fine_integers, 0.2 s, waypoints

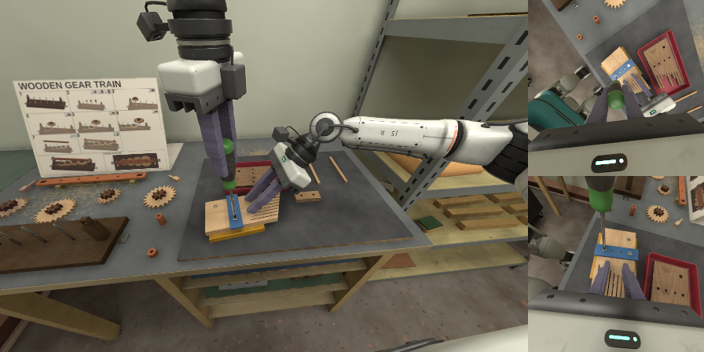R 459 -57 62, 0 65 -76, 100 1 0, 30. L 425 -10 227, 0 0 -100, 86 -51 0, 31. Base. Camera 151 -19 424, 74 -17 -65, -23 -97 0
45924,-5733,6196,-18010,-18157,-6746,2996,42472,-1049,22745,27290,15543,20,3069,0,0,0

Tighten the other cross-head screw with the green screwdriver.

45811,-5783,4919,-18105,-18256,-6545,2989,42546,-1170,22045,24779,19299,22,0,-3,0,0
